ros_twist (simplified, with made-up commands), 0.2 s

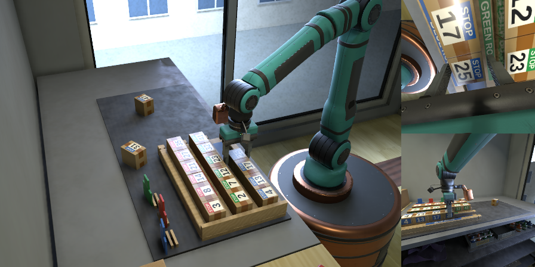R 509 321 74, 0 -1 -100, 95 33 0, 66. Camera 677 1324 852, -4 -83 -56, -100 5 0

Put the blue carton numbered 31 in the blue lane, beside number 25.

twist: {linear: {x: 0.000, y: 0.000, z: 0.079}, angular: {x: 0.00, y: 0.00, z: 0.00}}
gripper: {position: 0.066}
